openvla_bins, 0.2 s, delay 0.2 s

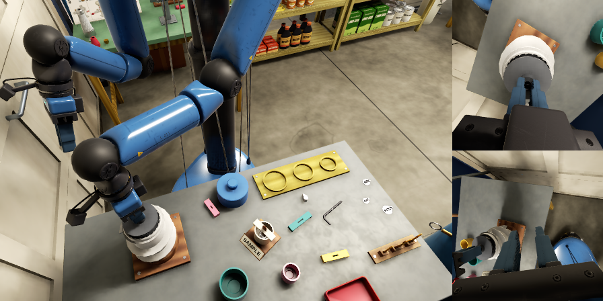R -383 -17 639, -10 87 48, -62 -43 65, 27. L -213 150 627, 3 60 80, 59 63 -50, 12. Base. Camera 1620, -3 -60 -80

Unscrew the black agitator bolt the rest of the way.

128 128 128 128 128 128 74 128 128 128 128 132 133 73 128 128 128
